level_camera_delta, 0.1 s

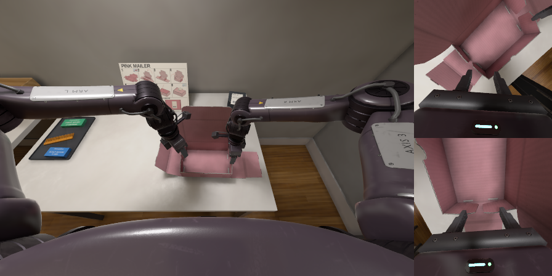R 120 599 330, 1 100 0, 2 0 100, 75. L -110 516 302, 16 99 1, 64 -10 -76, 50. Base. Head 0 54. Camera 689, 0 81 58, 100 0 0

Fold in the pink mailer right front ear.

R500517494500500500503 L457495514497461493496 B500500500
